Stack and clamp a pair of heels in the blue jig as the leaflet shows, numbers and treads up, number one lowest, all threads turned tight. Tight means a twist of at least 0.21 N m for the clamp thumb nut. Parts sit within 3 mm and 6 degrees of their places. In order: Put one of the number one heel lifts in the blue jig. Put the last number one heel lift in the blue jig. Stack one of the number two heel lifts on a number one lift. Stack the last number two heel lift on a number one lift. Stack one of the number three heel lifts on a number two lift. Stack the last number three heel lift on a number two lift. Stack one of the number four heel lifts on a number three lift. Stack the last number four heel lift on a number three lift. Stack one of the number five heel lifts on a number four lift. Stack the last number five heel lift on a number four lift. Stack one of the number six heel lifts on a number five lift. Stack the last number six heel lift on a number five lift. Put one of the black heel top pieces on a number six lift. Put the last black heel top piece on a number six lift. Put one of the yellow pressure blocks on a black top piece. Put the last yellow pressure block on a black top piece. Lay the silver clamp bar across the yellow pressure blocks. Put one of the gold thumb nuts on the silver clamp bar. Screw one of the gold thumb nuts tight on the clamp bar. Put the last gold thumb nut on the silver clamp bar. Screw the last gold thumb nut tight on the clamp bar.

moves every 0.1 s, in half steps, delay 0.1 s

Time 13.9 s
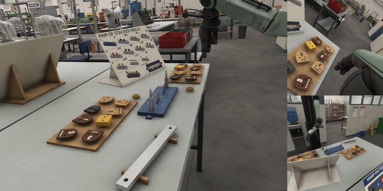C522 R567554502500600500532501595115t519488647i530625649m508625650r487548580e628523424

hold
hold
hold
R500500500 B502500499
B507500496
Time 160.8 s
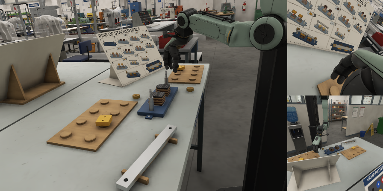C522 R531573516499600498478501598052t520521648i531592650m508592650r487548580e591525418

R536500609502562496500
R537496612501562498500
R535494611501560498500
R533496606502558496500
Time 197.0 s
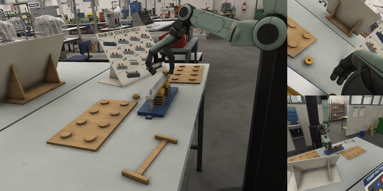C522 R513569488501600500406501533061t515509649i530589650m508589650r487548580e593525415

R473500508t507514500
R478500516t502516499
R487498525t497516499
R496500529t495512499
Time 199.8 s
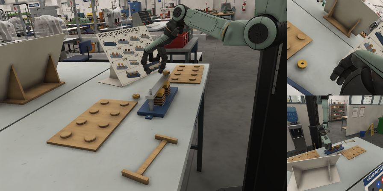C522 R509569494500600500406500534035t520534647i530589650m508589650r487548580e589525420

R527502503t496490502
R527502492t498487502
R525504482t501485502
R520504474t504485502
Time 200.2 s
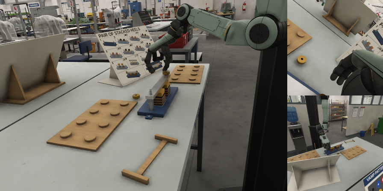C522 R514569495500600500406500533038t512532647i530589650m508589650r487548580e590525419

R512502468t509486502
R505502474t512492502
Rt512499501
Rt509503500
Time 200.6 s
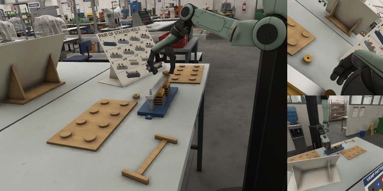C522 R516569490500600500406500533056t518514649i530589650m508589650r487548580e593525415

Rt505505500
R498500499t503507500
R492500488t501509500
R483500479t500511499
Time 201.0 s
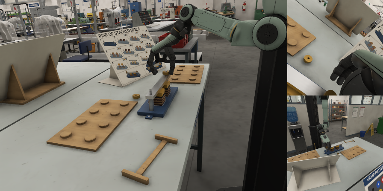C522 R516569490501600500406501533055t523515649i530589650m508589650r487548580e593525414

R475500483t500512499
R467498495t499512499
R466498509t498510499
R470500520t497507499
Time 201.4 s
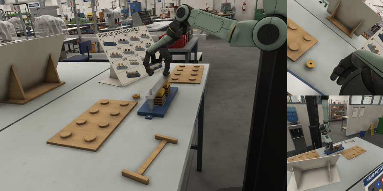C522 R510569487501600500406501533045t524525649i530589650m508589650r487548580e593525415

R476500531t496503499
R485498539t497499500
R505498544t499495501
R525500539t500494501
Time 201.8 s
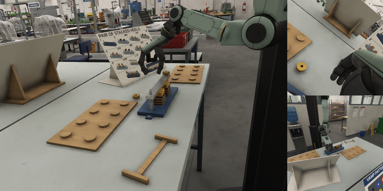C522 R506569494501600500406501533041t520529648i530589650m508589650r487548580e588524421

R540500524
R548498505t500498500
R544500484
R532500466
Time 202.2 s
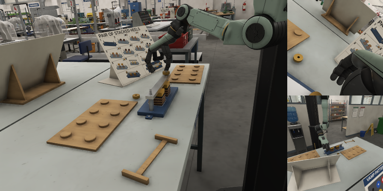C522 R515569498500600500406500533046t520524649i530589650m508589650r487548580e589524421

R511500459
R493500460
R482502466
R475502472t505504500
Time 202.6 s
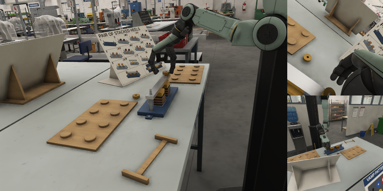C522 R517569490501600500406500533051t515519649i530589650m508589650r487548580e593525414

R466500483t506507500
R463498495t505510500
R462498508t502511499
R465500520t499510499
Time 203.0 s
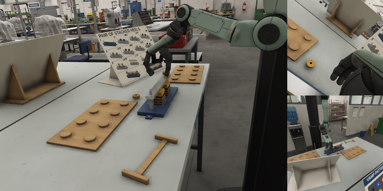C522 R510569486501600500406501533049t523520649i530589650m508589650r487548580e593525414

R472500534t498505499
R484498541t497500500
R505498544t498497500
R525500539t498496501
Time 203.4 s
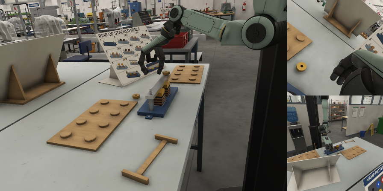C522 R506569495501600500406501533043t520527648i530589650m508589650r487548580e587524422

R540500524t499497500
R548498505
R544500484
R532500466
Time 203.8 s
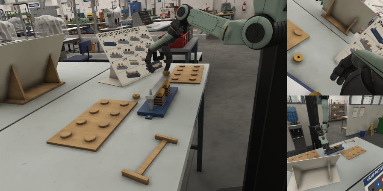C522 R515569498500600500406500533046t519524649i530589650m508589650r487548580e589524421

R511500459
R493500460
R482502466
R473502471t506503501
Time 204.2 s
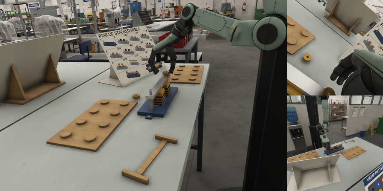C522 R517569490501600500406500533050t514519648i530589650m508589650r487548580e593525414

R467500481t509507501
R465500491t508511500
R467498501t505513499
R475498507t501511499
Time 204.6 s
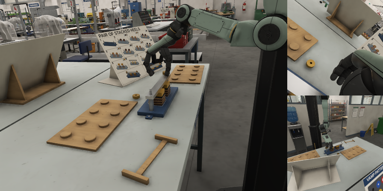C522 R511569486501600500406501533049t523521649i530589650m508589650r487548580e593525414

R489500495500494500500t499505499
R502500481499488502500t497498500
R526498476499486502500t496496500
R546498485500486500500t497499500i500497500m500498500
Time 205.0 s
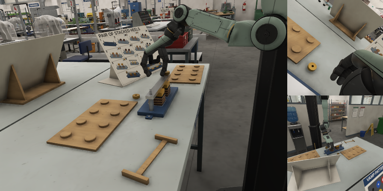C522 R509569484500600500404500528043t522527649i530589650m508589650r487548580e593525415

R556500511500488500500t498500500i500498500m500499500
R552498536500490500500t500507499i500496499m500496499r500500499
R530500531498500499500t500501500i500498500m500498500r500501500
R508500512498510499500t500503500i500495500m500495500r500500501
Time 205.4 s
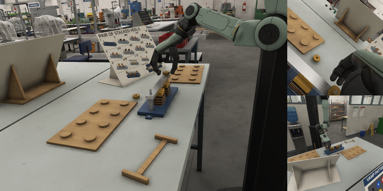C522 R520569488500600500402500520038t520529648i530585650m508586650r487548579e594525413

R499498502501510498500t500504500i500492500m500493500r500500501
R499498497t500508500i500490500m500491500
Rt500510500i500489500m500490500
Rt500505500i500498499m500499500
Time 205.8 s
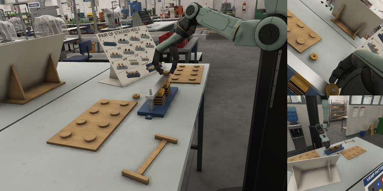C522 R520568488500600500403500525026t520534648i531578651m508579650r487548580e594525413

Rt501511497i499494497m500495497r500500497
Rt502523491i498488495m500489494r500500496
R500502500500502500500t503529489i498484495m499485494
R500500500500520500500r500500496
